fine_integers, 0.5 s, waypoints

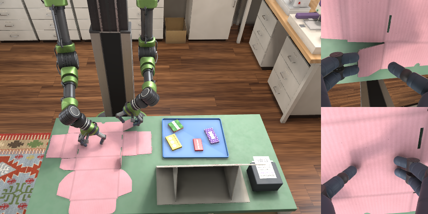R 539 -37 865, 1 -1 -100, 0 -100 1, 64, tips 0 -40 141, 12 41 143, -12 43 143. L 437 144 895, 1 -24 -97, 0 -97 24, 45, tips 0 30 129, 12 -32 131, -12 -32 131. Base. Camera 1308 270 1971, -68 4 -74, 4 100 1
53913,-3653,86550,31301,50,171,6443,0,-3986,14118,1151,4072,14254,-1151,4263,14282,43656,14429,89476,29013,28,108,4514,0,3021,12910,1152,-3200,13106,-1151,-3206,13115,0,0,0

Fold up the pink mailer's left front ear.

53550,-3966,85382,31078,-52,3,6414,0,-4147,14302,1151,4134,14283,-1152,3971,14364,43675,7783,90721,28509,-66,-7,3689,0,3040,12917,1152,-2300,12906,-1152,-2417,12995,-7,-31,-9
